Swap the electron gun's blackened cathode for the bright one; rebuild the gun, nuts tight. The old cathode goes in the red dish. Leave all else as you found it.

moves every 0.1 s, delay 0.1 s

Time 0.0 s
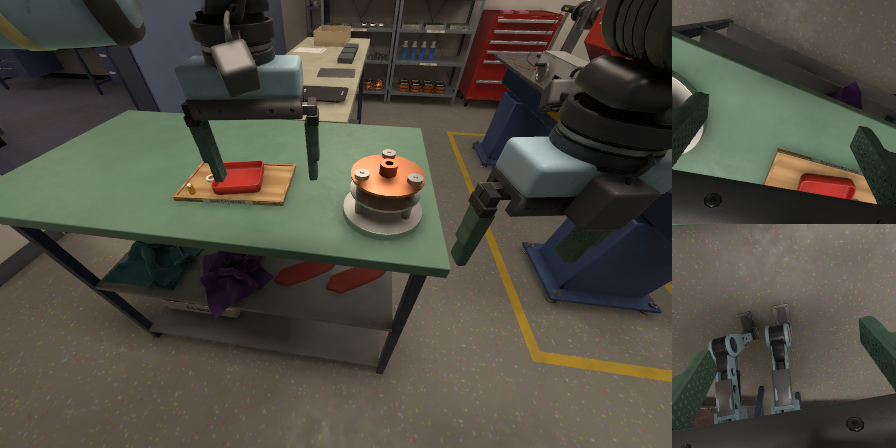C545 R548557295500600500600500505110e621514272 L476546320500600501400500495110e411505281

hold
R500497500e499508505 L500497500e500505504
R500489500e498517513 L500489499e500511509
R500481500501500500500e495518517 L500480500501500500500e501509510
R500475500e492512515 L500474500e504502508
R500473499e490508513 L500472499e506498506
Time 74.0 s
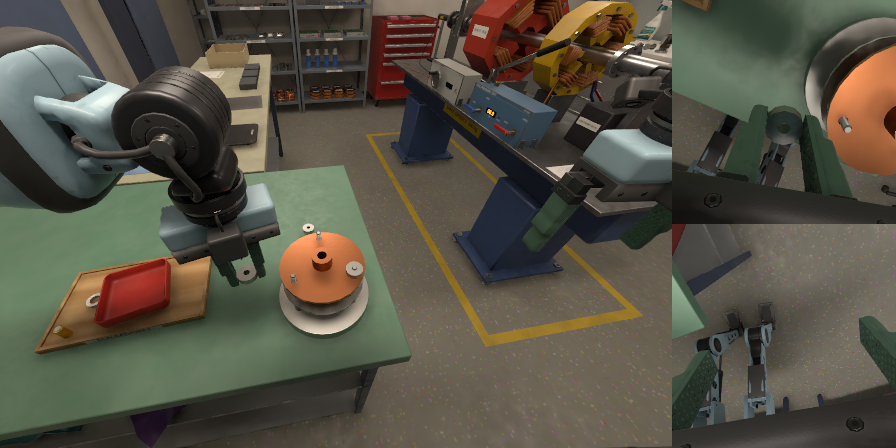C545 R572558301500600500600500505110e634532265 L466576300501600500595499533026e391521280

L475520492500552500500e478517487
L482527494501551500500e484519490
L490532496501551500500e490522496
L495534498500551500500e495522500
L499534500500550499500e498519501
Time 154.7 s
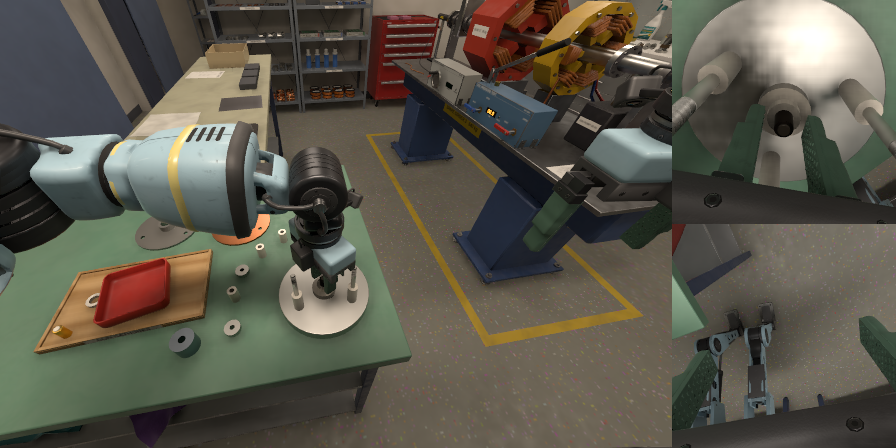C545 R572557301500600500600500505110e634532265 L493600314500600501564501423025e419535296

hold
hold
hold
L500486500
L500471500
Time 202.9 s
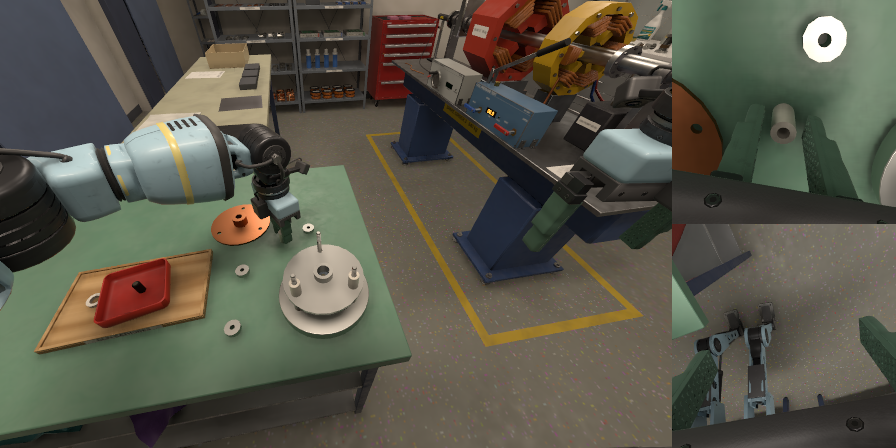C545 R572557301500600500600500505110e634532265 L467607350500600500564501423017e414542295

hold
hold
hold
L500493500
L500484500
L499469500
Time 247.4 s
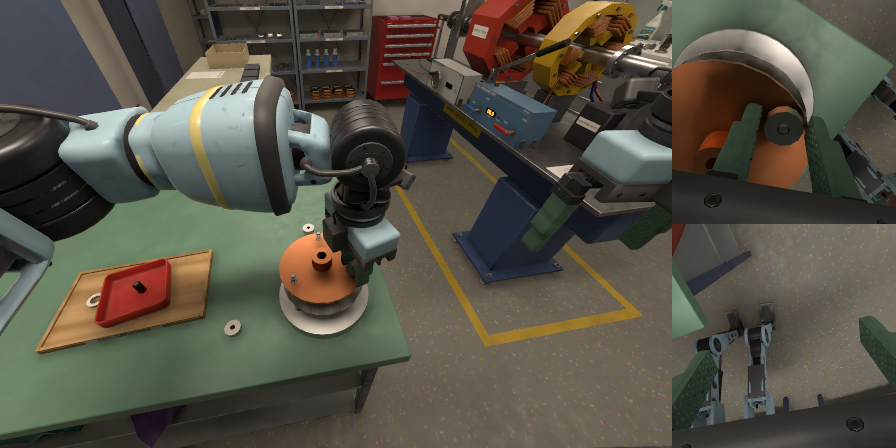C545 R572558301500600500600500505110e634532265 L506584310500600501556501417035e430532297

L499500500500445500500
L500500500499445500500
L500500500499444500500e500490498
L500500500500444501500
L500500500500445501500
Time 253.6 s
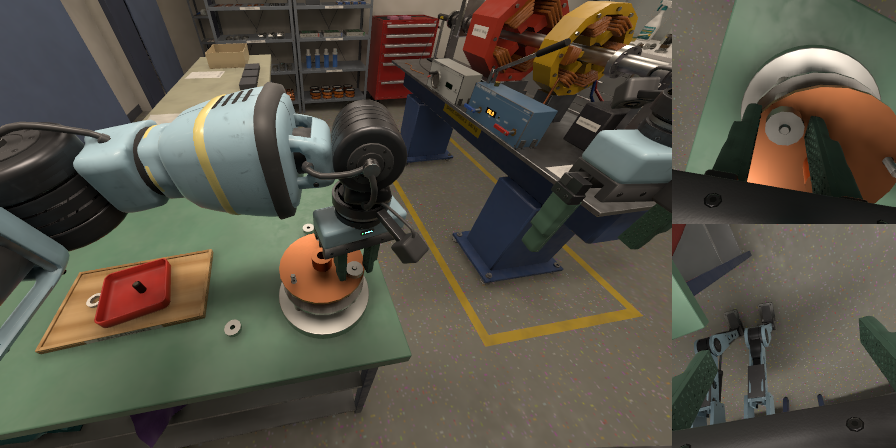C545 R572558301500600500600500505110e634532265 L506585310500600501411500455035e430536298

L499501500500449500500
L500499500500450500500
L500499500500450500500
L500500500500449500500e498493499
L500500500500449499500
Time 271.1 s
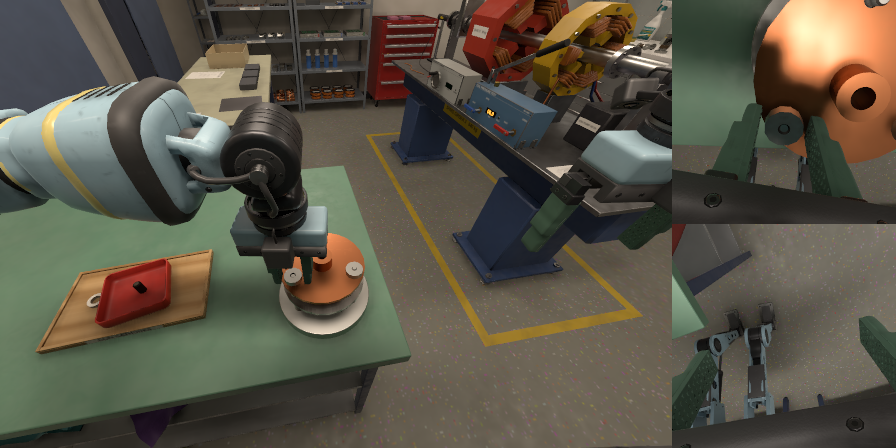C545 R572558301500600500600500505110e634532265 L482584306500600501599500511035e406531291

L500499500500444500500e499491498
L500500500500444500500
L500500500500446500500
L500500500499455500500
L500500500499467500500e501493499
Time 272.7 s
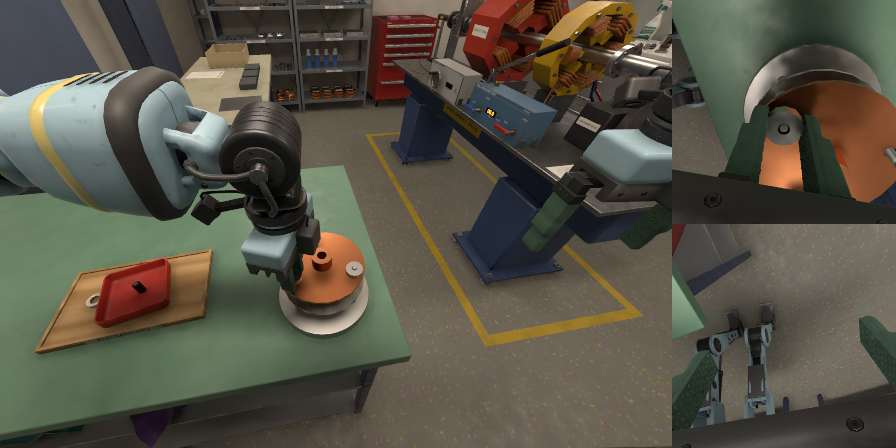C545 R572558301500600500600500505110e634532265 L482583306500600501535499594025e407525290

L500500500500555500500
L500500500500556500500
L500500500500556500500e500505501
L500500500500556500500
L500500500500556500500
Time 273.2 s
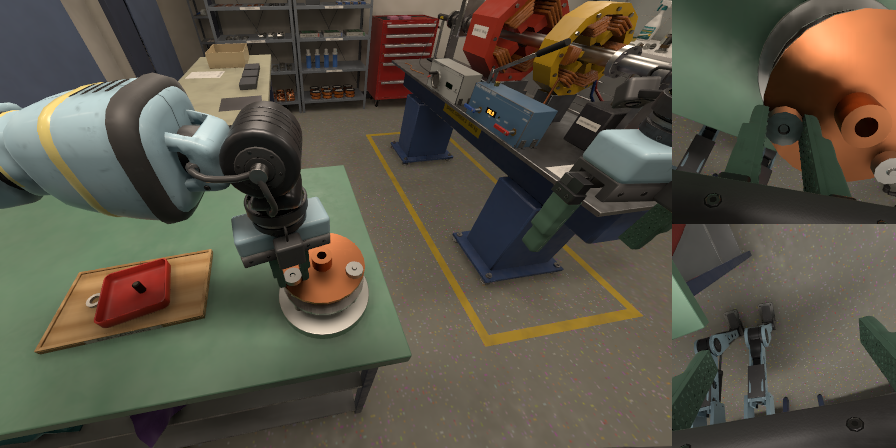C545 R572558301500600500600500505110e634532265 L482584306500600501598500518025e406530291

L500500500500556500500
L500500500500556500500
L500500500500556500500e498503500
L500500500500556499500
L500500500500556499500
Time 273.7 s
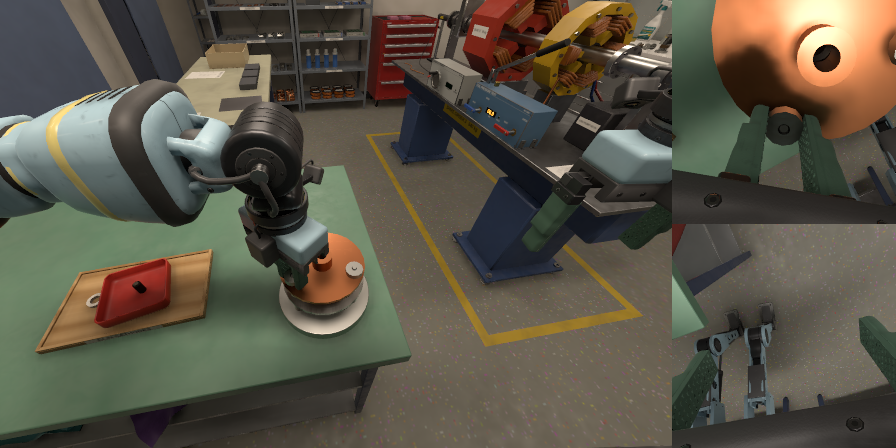C545 R572558301500600500600500505110e634532265 L482584306500600501573501432025e407533292

L500500500500556500500
L500500500500556500500
L500500500500556499500e499504500
L500500500500556499500
L500500500500556500500
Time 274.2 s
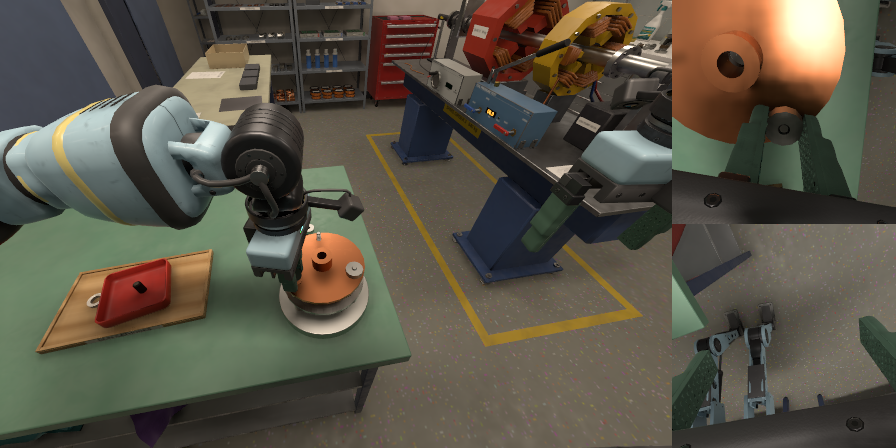C545 R572558301500600500600500505110e634532265 L482584306500600501478501402025e407536292

L500500500500556500500
L500500500500556499500
L500500500500556500500e499502500
L500500500500556500500
L500500500500556499500
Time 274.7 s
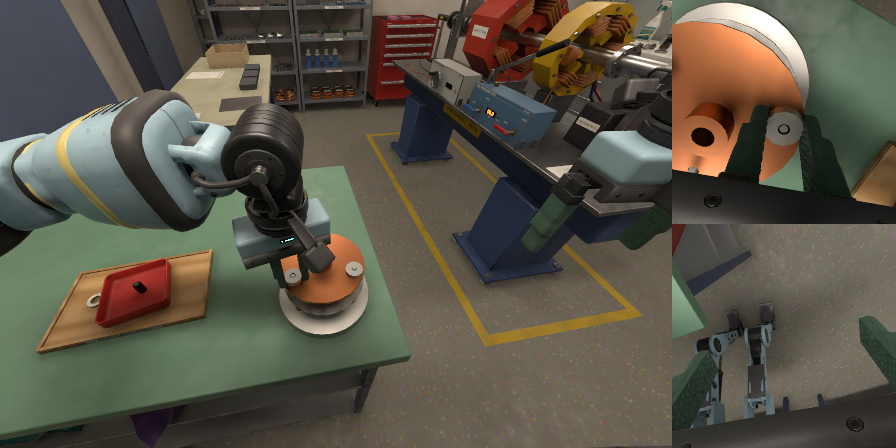C545 R572558301500600500600500505110e634532265 L482584306499600501405500470025e407538292

L500500500500556500500
L500500500500556500500
L500500500500556499500e500502500
L500500500500554500500
L500500500500545500500
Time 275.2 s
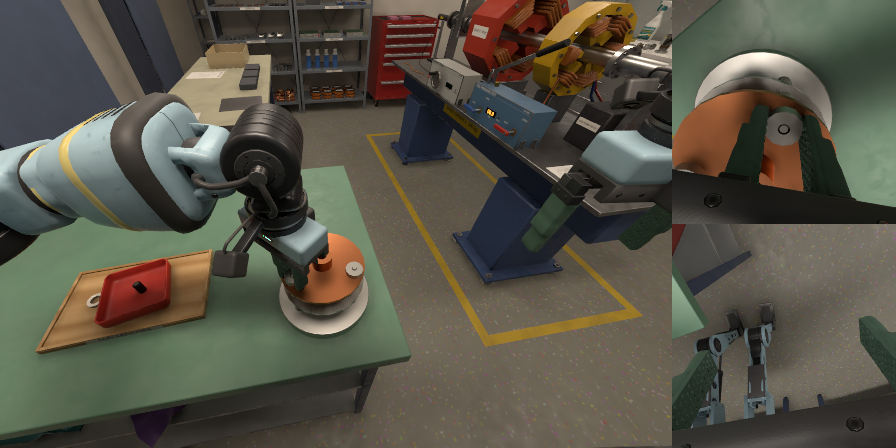C545 R572558301500600500600500505110e634532265 L482584306499600501433499574025e407540292

L500500500500534499510
L500500500500519500500
L500500500500507500500
hold
hold
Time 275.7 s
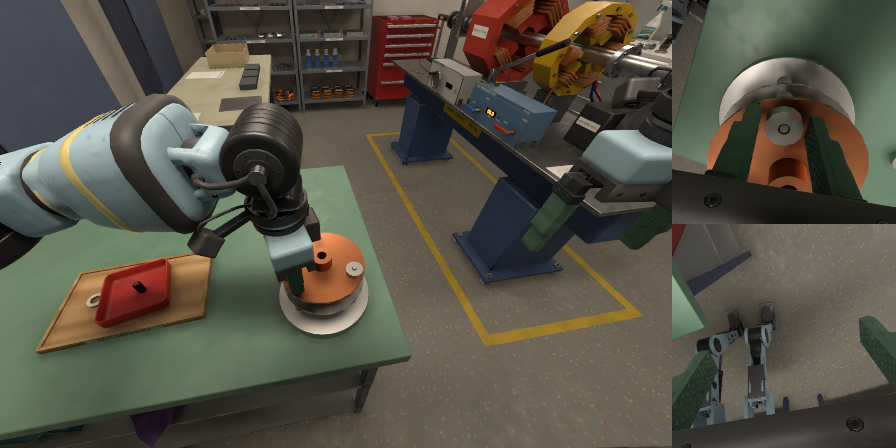C545 R572558301500600500600500505110e634532265 L482584306500600501460499592035e407541292

hold
L500500500500476500500
L500500500500453500500e501496500
L500500500500445500500
L500500500500445500500
L500500500499444500500e498494499
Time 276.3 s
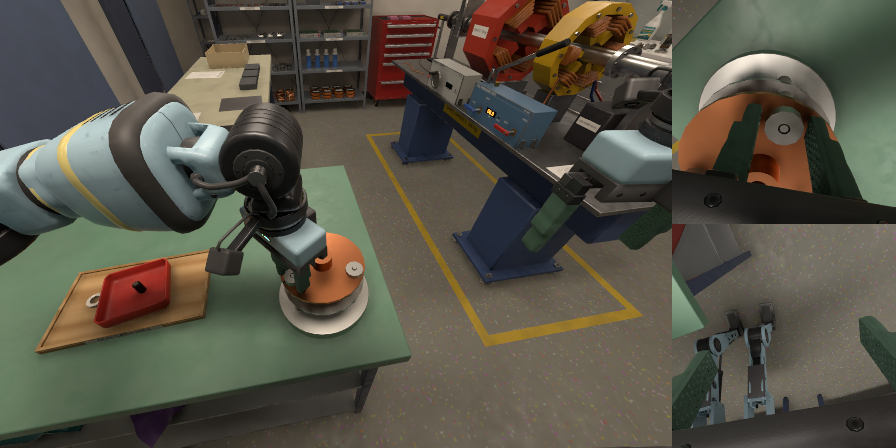C545 R572558301500600500600500505110e634532265 L482584305500600501418499558035e407540292

L500500500499444500500
L500500500500444500500
L500500500500444500500
L500500500500445500500
L500500500500445500500e498494499
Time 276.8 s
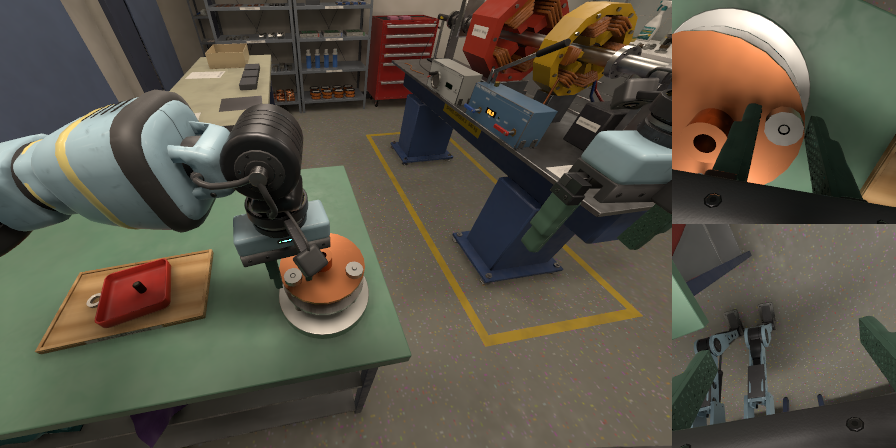C545 R572558301500600500600500505110e634532265 L482584306500600501409500459035e407538292

L500500500500444500500
L500500500500444500500
L500500500500444500500
L500500500500444500500
L500500500500444500500e499493499
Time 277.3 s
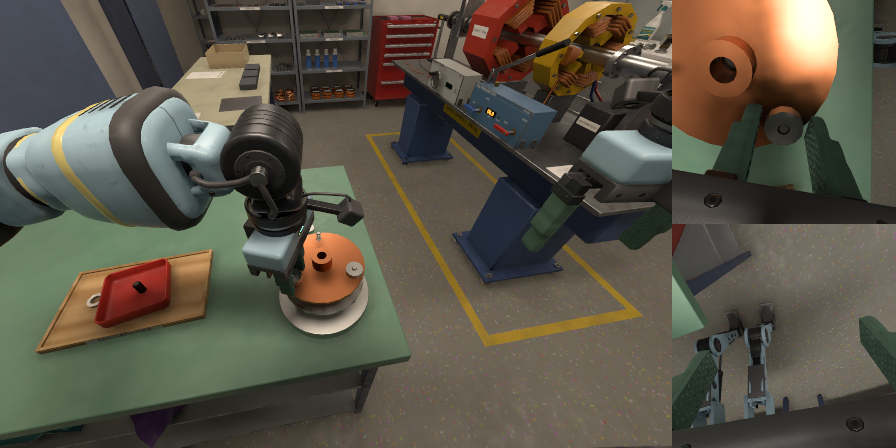C545 R572558301500600500600500505110e634532265 L482584306500600501489501401035e407536292

L500500500500444500500
L500500500500444500500
L500500500500445500500
L500500500500445500500e500493499
L500500500500444500500
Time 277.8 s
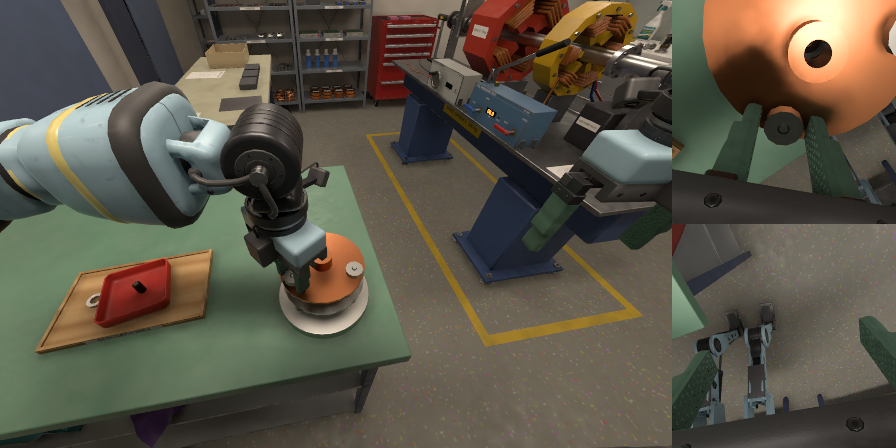C545 R572558301500600500600500505110e634532265 L482584305500600501586501448035e407532291

L500499500500444500500
L500500500499444500500e498492498
L500500500500444500500
L500500500500444500500
L500501500500445500500
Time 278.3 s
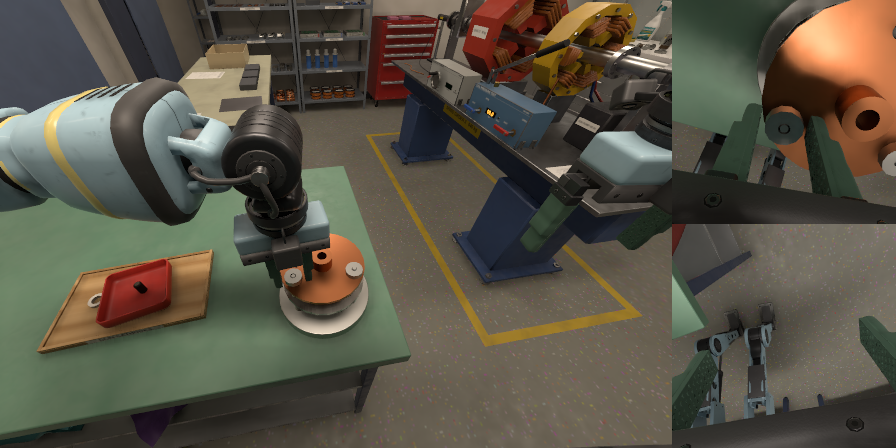C545 R572558302500600500600500505110e634532265 L482584306500600501592500538035e407530291

L500500501500446500500
L500499500500455500500
L500500500500466500500e501493499
L500500500500481500500
hold
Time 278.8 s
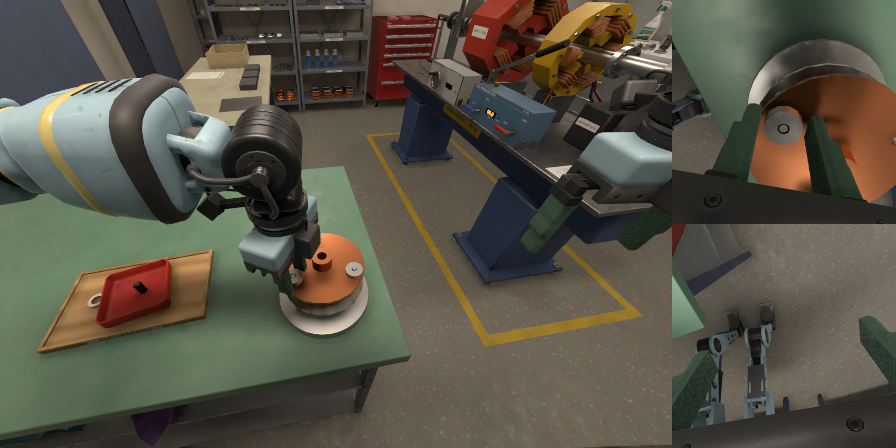C545 R572558301500600500600500505110e634532265 L482584306500600501529499596035e407526290

hold
L500500500499500500465
hold
hold
L500500500
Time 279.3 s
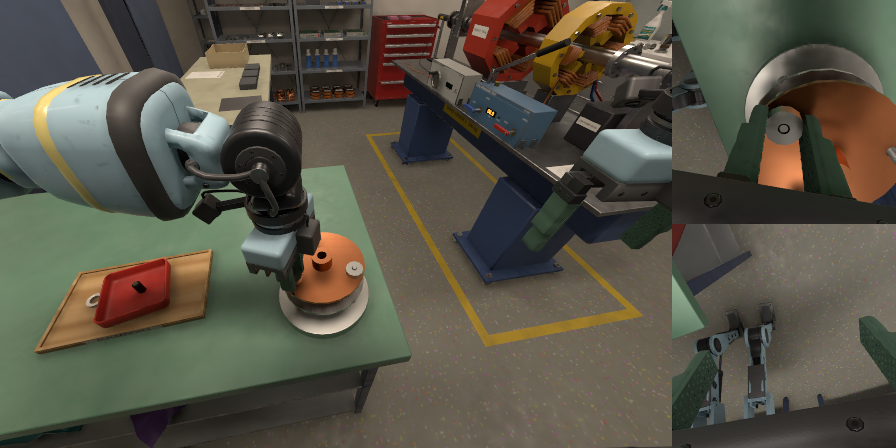C545 R572558301500600500600500505110e634532265 L482584306500600500524500597025e407526290

hold
hold
L500500500501523500500
L500500500501547500500
L500500500500556500500
L500500500500555500500e499506501
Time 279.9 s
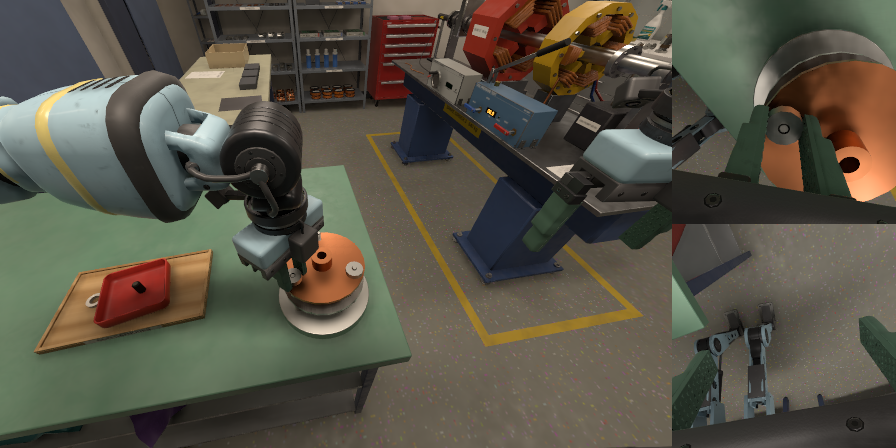C545 R572558301500600500600500505110e634532265 L482584305500600500563500578025e407527290

L500500500500556499500
L500500500500556499500
L500500500500556499500
L500500500501556499500e499503500
L500500500501556499500
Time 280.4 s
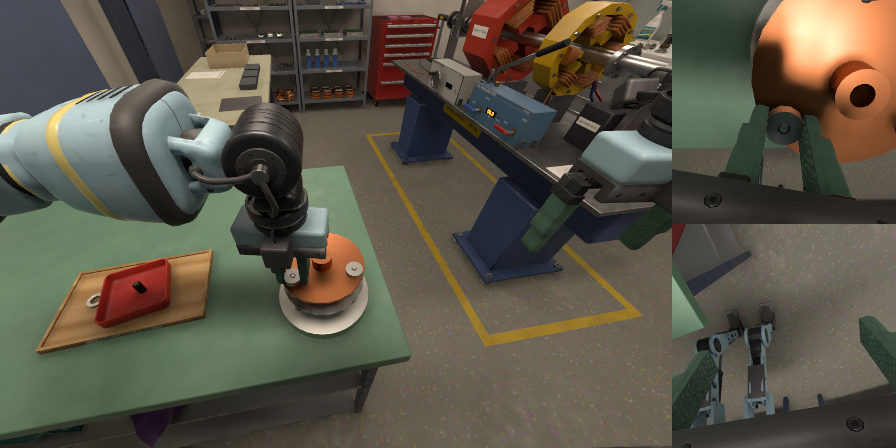C545 R572558301500600500600500505110e634532265 L482584306499600500599501485025e407532291

L500500500500556499500
L500500500500556500500
L500500500500556500500
L500500500500556500500
L500500500500556500500e498503500
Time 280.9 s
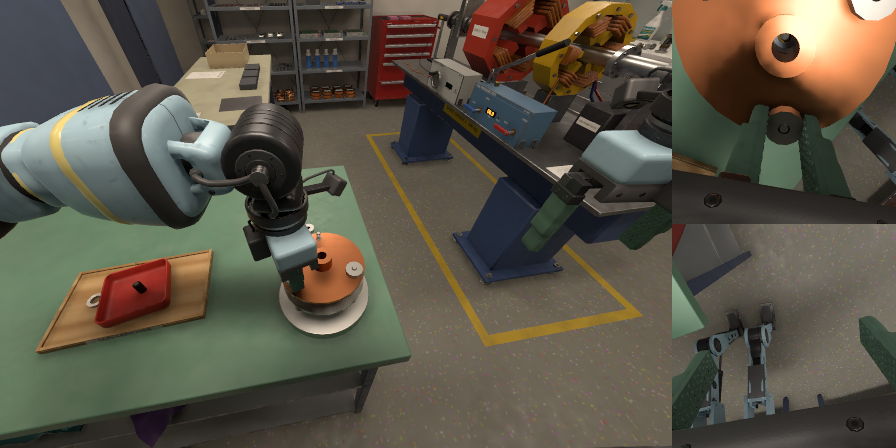C545 R572558301500600500600500505110e634532265 L482584306500600501527501404025e407535292

L500500500500556500500
L500500500500556500500
L500500500500556500500
L500500500500556500500
L500500500500556500500e499502500
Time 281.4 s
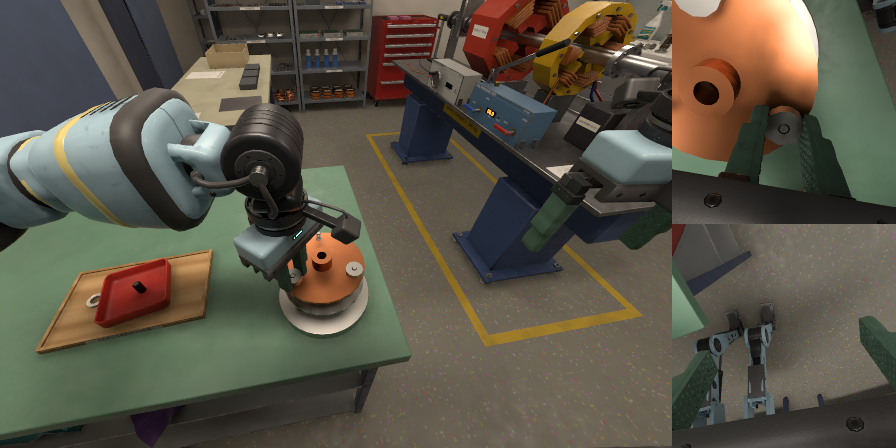C545 R572558301500600500600500505110e634532265 L482584306500600501439500421025e407537292

L500500500500556500500
L500500500500556500500
L500500500500556500500
L500500500500556500500
L500500500500556500500e500502500
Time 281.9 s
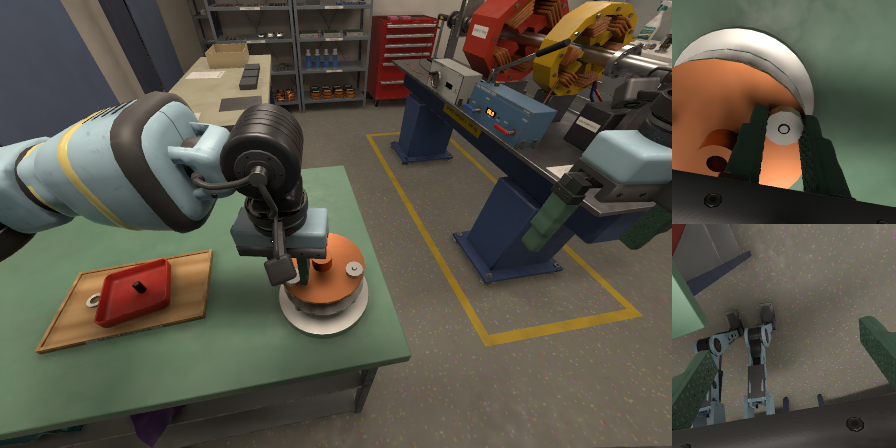C545 R572558301500600500600500505110e634532265 L482584306500600501401500513025e407540292

L500500500500556500500
L500500500500554500500
L500500500500545500500
L500500500500534500510
L500500500500519500500
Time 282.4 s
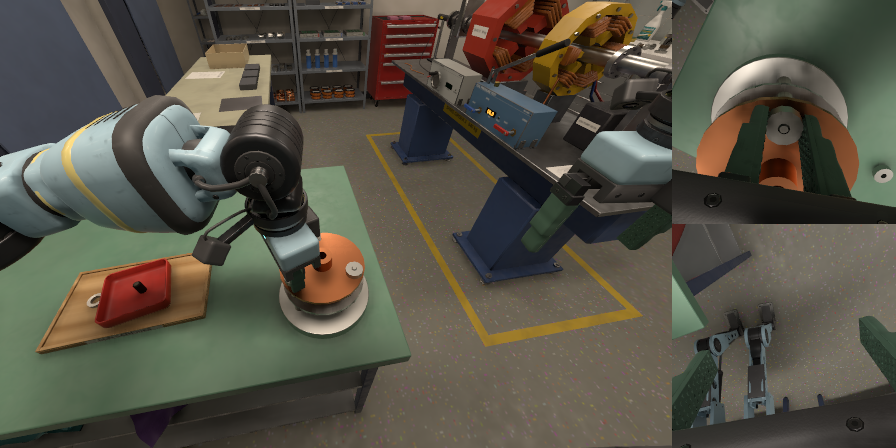C545 R572558301500600500600500505110e634532265 L482584306500600501451499587025e407542293

L500500500500507500500
hold
hold
hold
L500501500500477500500e500497500
L500500500500454500500
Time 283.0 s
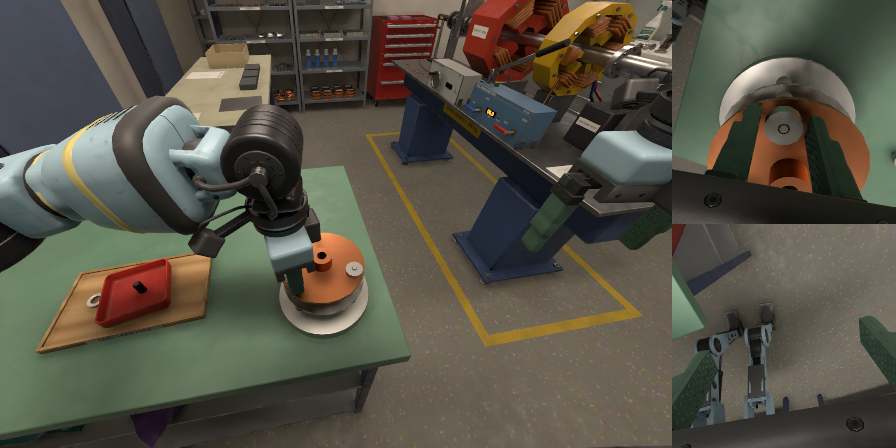C545 R572558301500600500600500505110e634532265 L482584306500600501458499591035e407542293

L500500500500445500500
L500499500500445500500e498494499
L500500500500445500500
L500500501500445500500
L500501500499445500500
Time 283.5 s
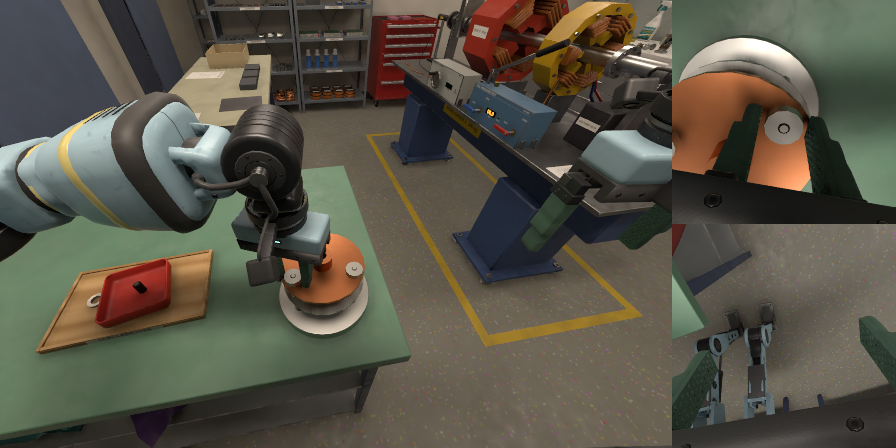C545 R572558301500600500600500505110e634532265 L482584306499600501401499513035e407539292

L500500500500445500500
L500500500500445500500e498494499
L500500500500445500500
L500499500500445500500
L500500500500445500500
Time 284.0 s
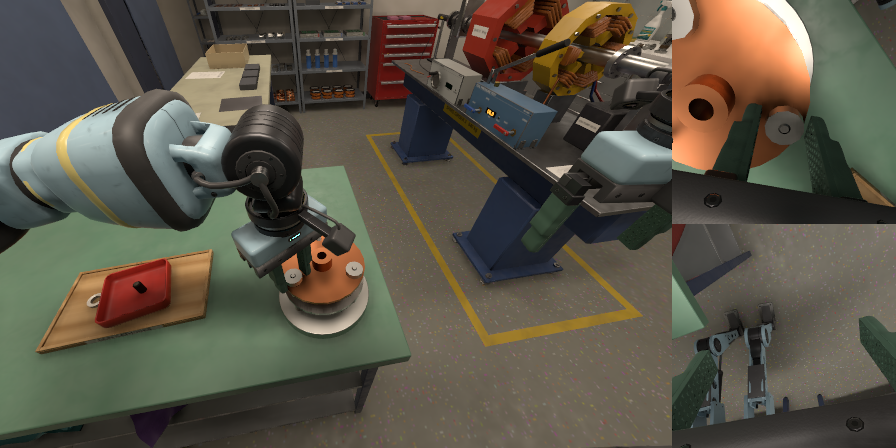C545 R572558301500600500600500505110e634532265 L482584306500600500438500422035e407538292

L500500500500445500500e499494499
L500500500500445500500
L500499500500445500500
L499500500500445500500
L500500500500445500500e499493499
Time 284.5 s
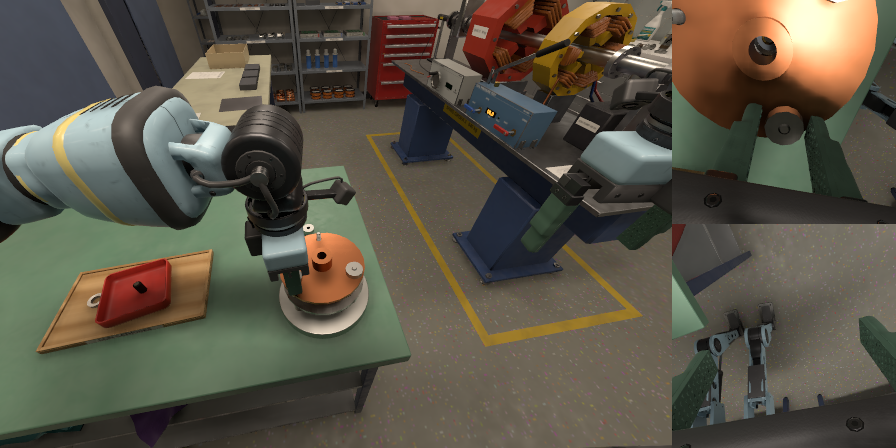C545 R572558301500600500600500505110e634532265 L482584306500600501534501406035e407535292

L500500500500445500500
L500500500500445500500
L500500500500445500500
L500500500500445500500
L500500500500445500500e501493499
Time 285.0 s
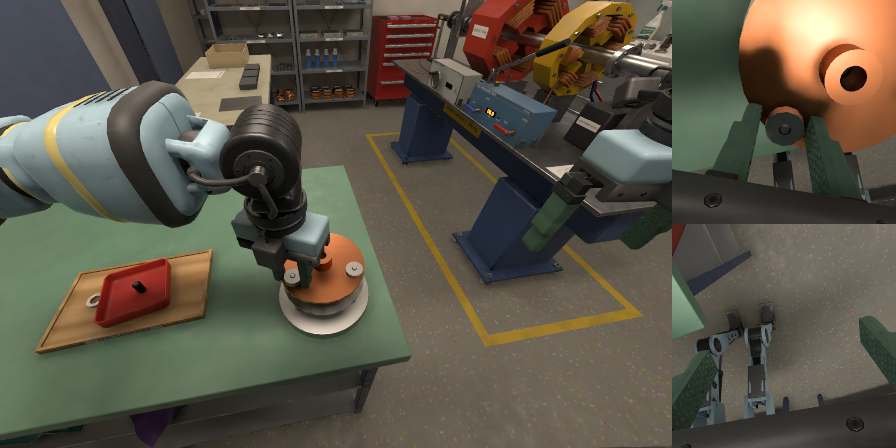C545 R572558301500600500600500505110e634532265 L482584306500600501598500481035e406532291

L500500500499445500500
L500500500499445500500
L500500500500445500500e502492499
L500500500500446501500
L500500499500455500500
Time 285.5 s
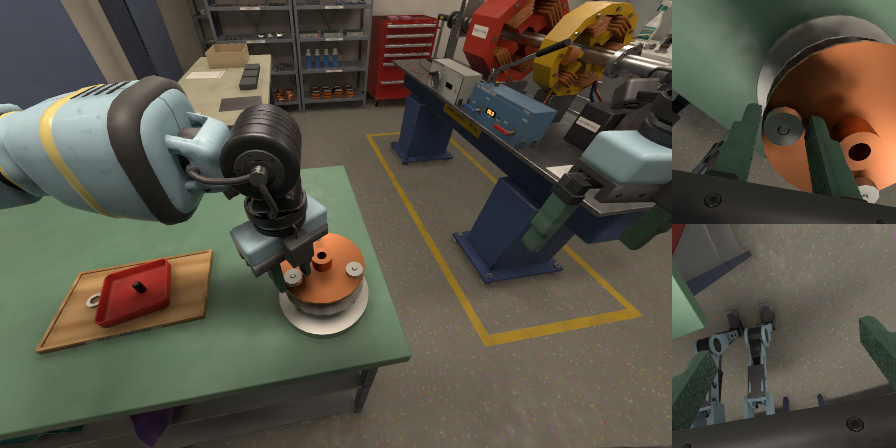C545 R572558301500600500600500505110e634532265 L482584306500600501567499574035e406529291

L500499500500467500500
L500500500500481500500
hold
hold
L500500500500500500465
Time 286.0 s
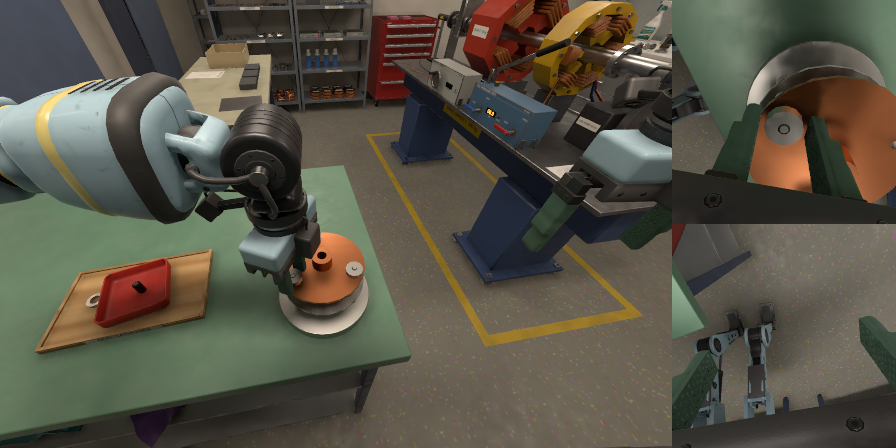C545 R572558301500600500600500505110e634532265 L482584306500600501532499595035e407527290

hold
hold
hold
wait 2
L500500500500524500500
L500500500500547500500e500505501
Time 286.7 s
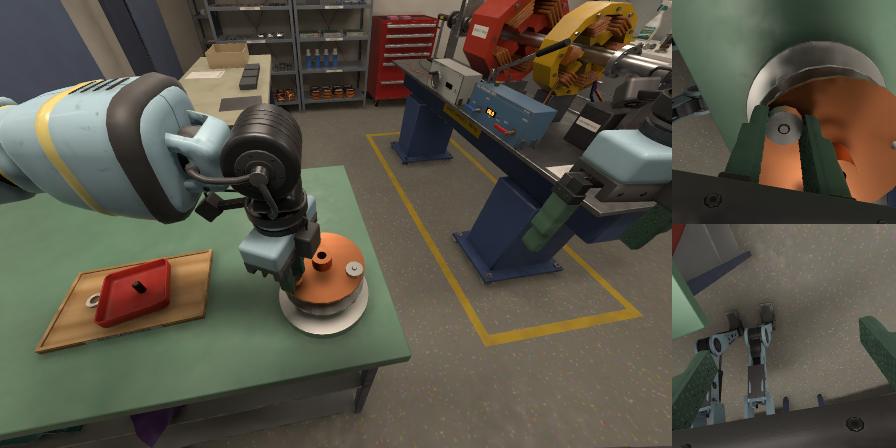C545 R572558301500600500600500505110e634532265 L482584306500600501544499590025e406528291

L500500500500555500500
L500500500500555500500
L500500500500556500500
L500500500500556500500e501504501
L500500500500556500500
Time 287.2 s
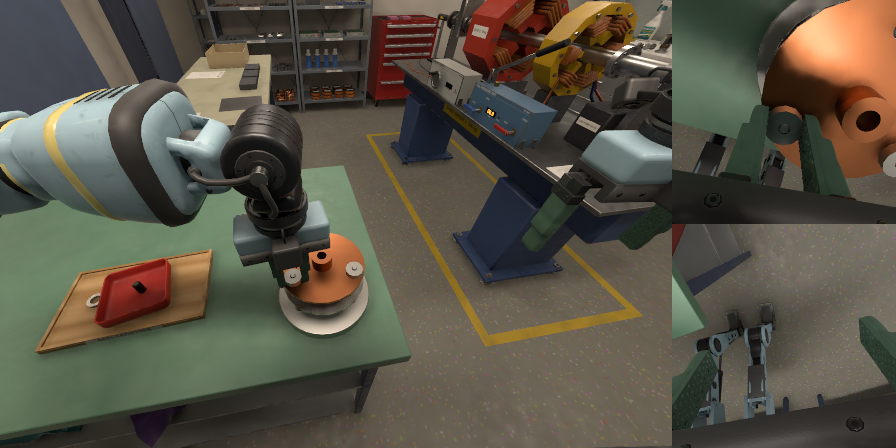C545 R572558301500600500600500505110e634532265 L482584306500600501598500519025e406531291

L500500500500556500500
L500500500500556500500
L500500500500556500500e498503500
L500500500500556500500
L500500500500556499500
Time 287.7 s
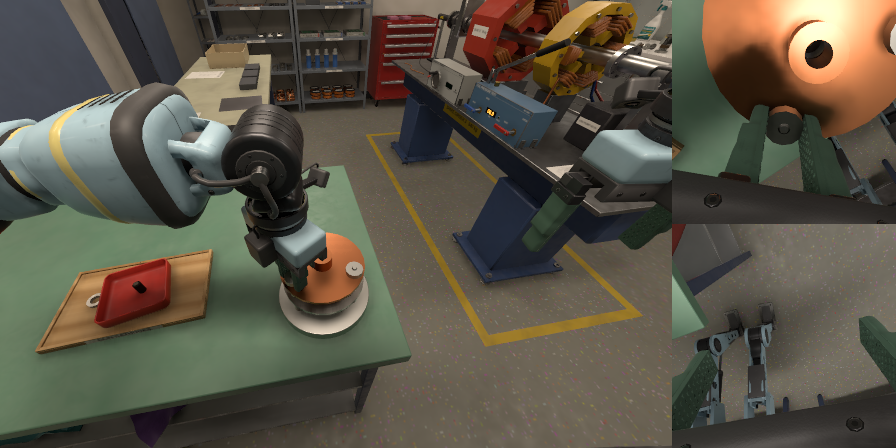C545 R572558301500600500600500505110e634532265 L482584306500600500566501425025e407534292

L500500500500556499500
L500500500500556499500
L500500500500556500500e499502500
L500500500500556500500
L500500500500556500500
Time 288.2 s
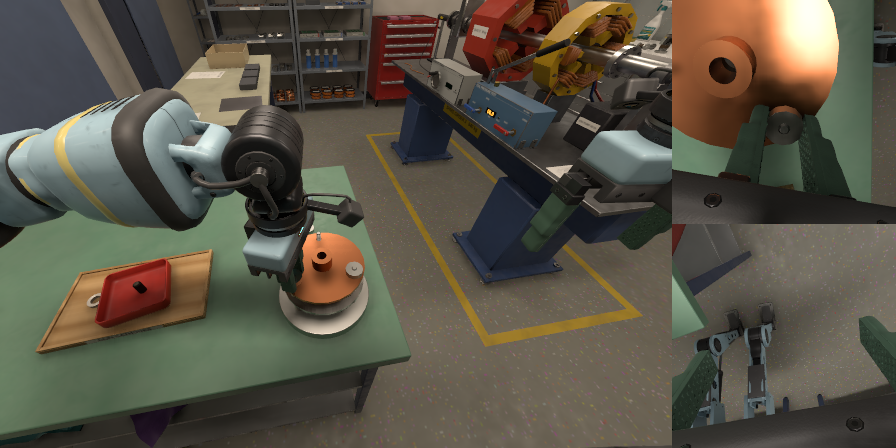C545 R572558301500600500600500505110e634532265 L482585306500600501468500405025e407537292

L500500500500556500500
L500500500500556499500
L500500500500556499500
L500500500500556500500e499501500
L500500500500556500500
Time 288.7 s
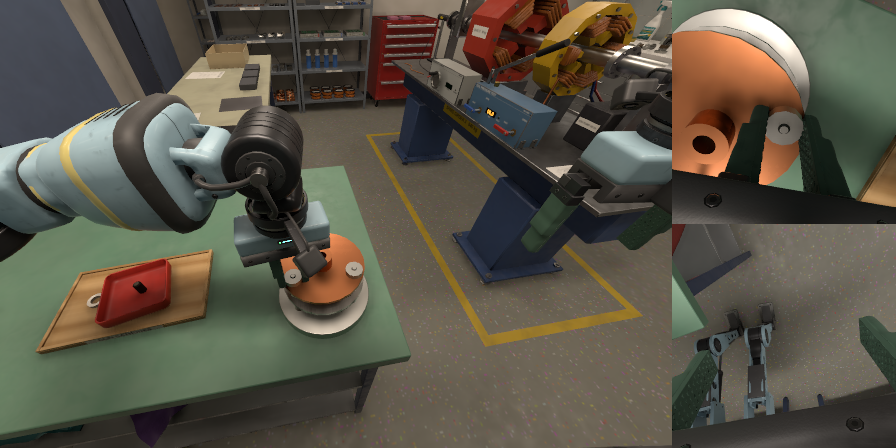C545 R572558301500600500600500505110e634532265 L482585306500600500402500480025e407540292

L500500500500556499500
L500500500500556499500
L500500500500556500500
L500500500500554499500
L500500500500545499500e500501500
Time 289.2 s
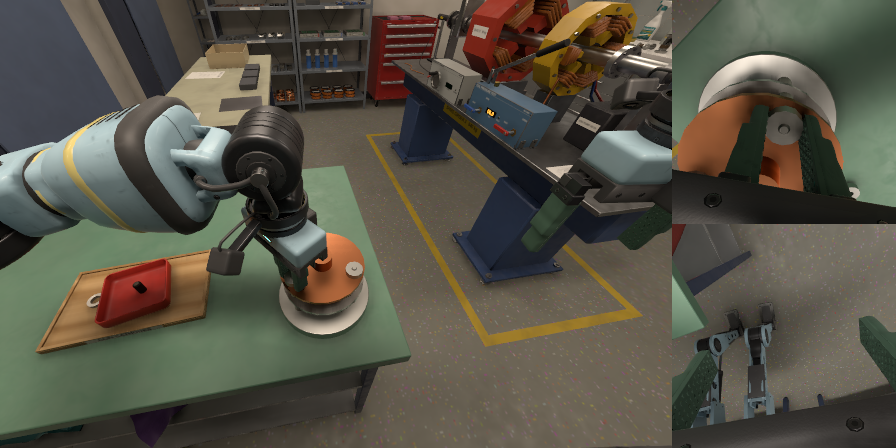C545 R572558301500600500600500505110e634532265 L482585306500600500440499580025e407542293

L500500500500534500510
L500500500500519500500
hold
hold
hold
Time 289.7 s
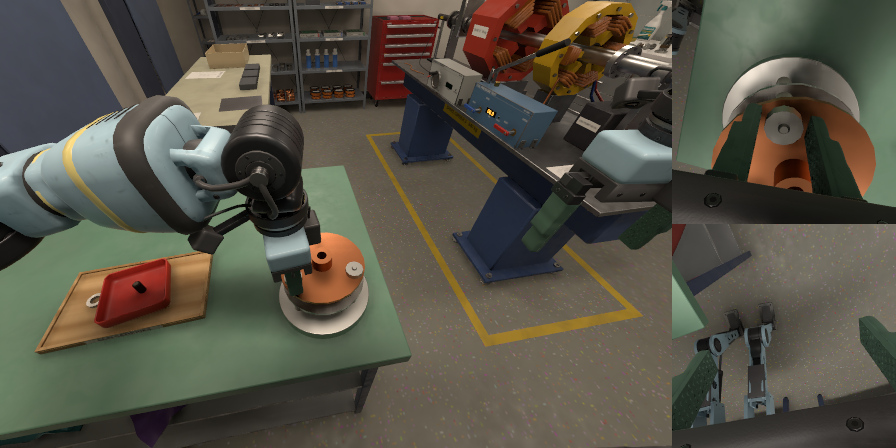C545 R572558301500600500600500505110e634532265 L482584306500600500469499595035e407542293

hold
L500500500500479500500
L500500500500458500500
L500500500500450500500
L500500500500449500500e498493499
L500500500500449500500
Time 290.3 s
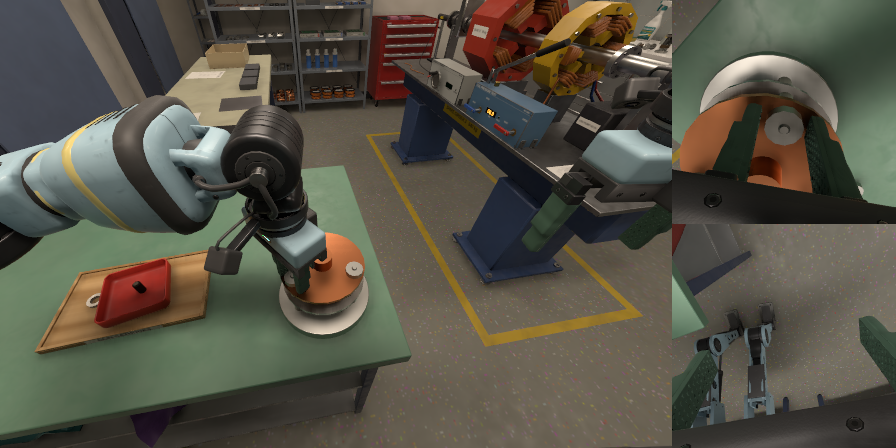C545 R572558301500600500600500505110e634532265 L482585306500600501421500562035e407541292

L500500500500449500500
L500500500500449500500
L500500500500449500500
L500500500500449500500
L500500500500449500500
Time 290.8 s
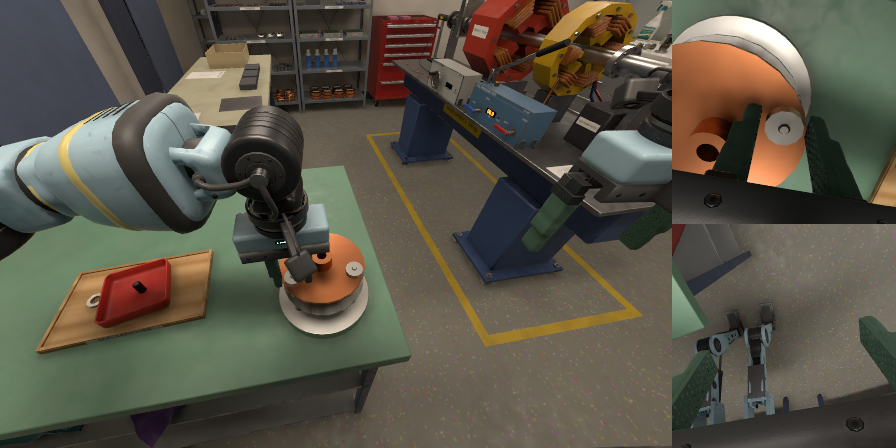C545 R572558301500600500600500505110e634532265 L482585306500600501407500463035e407539292

L500500500500449500500e498493499
L500500500500449500500
L500499500500449500500
L500500500500449499500
L500500500500449500500
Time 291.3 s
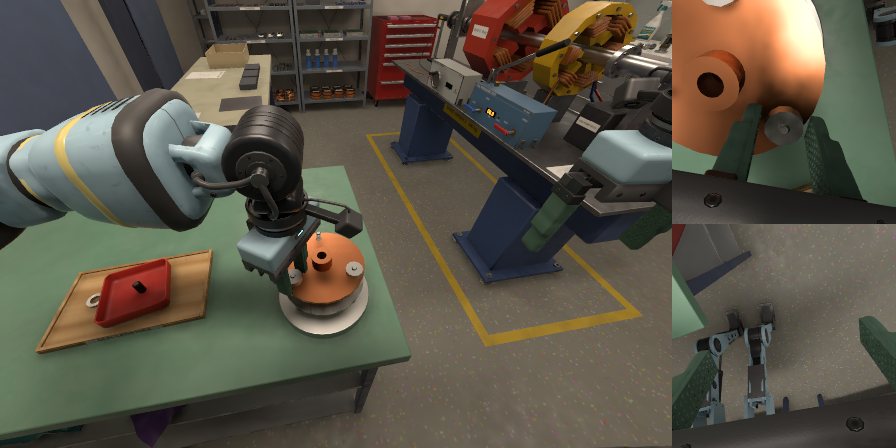C545 R572558301500600500600500505110e634532265 L482584306500600501476501403035e406537292

L500500500500449500500
L500500500500449500500e499493499
L499500500500449500500
L500500500500449500500
L500500500500450500500
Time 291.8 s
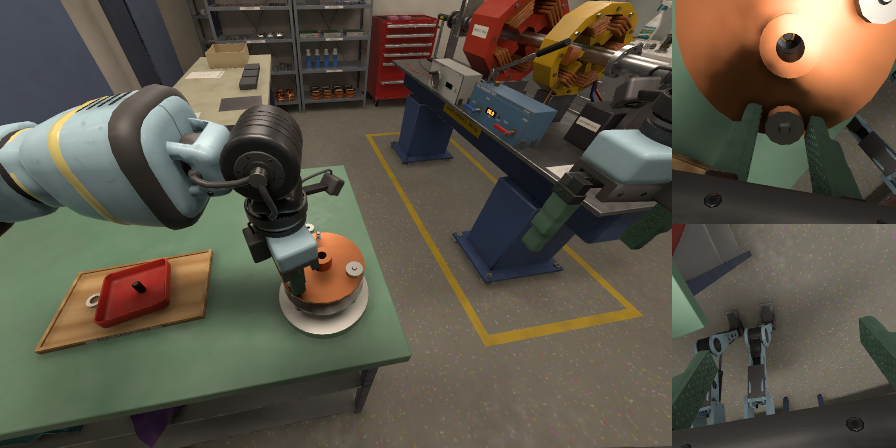C545 R572558301500600500600500505110e634532265 L482584306500600501565501424035e406534292

L500500500499458500500
L500500500500469500500
L500500500500483500500
L500500500
hold
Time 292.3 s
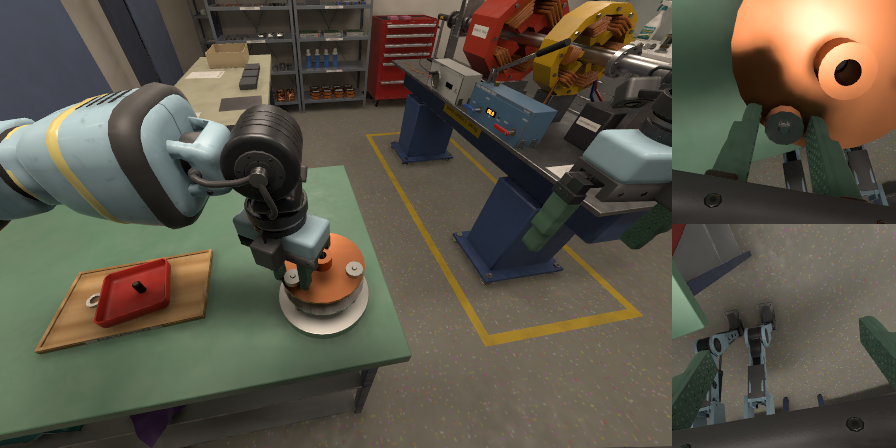C545 R572558301500600500600500505110e634532265 L482584305500600501593500463035e406533291

L500500500500500500465
hold
hold
hold
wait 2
L500500500500523500500e501499500
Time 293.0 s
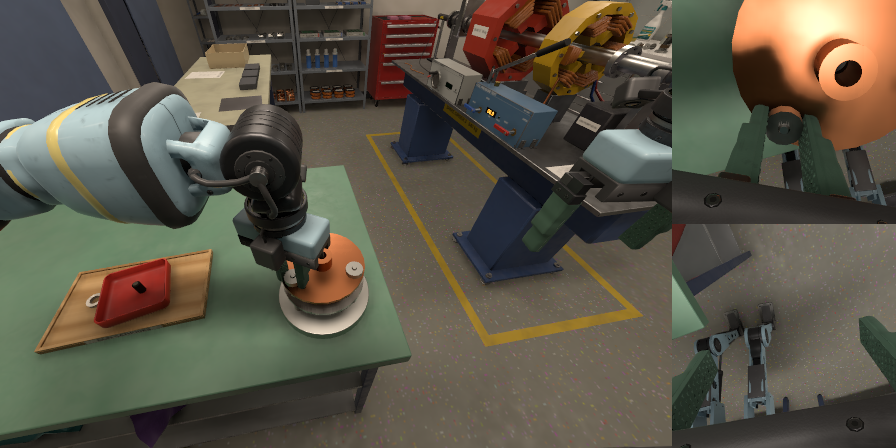C545 R572558301500600500600500505110e634532265 L482584305500600501593500463025e406533291

L500500500500546500500
L500500500500556500500
L500500500500556500500
L500500500500556500500
L500500500500556500500e499501500
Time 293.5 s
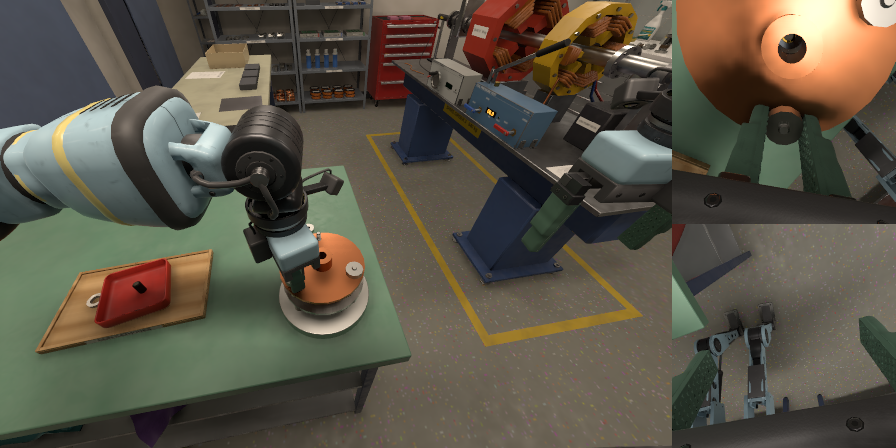C545 R572558301500600500600500505110e634532265 L482585306500600500534500406025e407536292

L500500500500556499500
L500500500500556499500
L500500500500556500500
L500500500500556500500
L500500500500556499500
